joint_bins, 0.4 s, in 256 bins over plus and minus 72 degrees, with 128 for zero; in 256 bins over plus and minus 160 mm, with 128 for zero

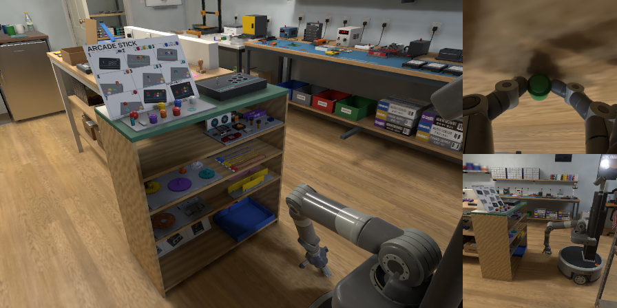R joints 1 94 -25 82 3 13 7, 478 -297 34, -12 -41 -91, 96 -27 0, 28, tips 0 -28 176, 30 113 166, 0 23 178, -30 113 166. Torso joints 318. Base. Camera -130 697 1335, 72 -50 -49, -58 -82 -2

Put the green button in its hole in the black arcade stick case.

127 116 128 140 127 127 126 22 128 126 128 128 128 129 128 130 128 128 128 129 128 128 128 128
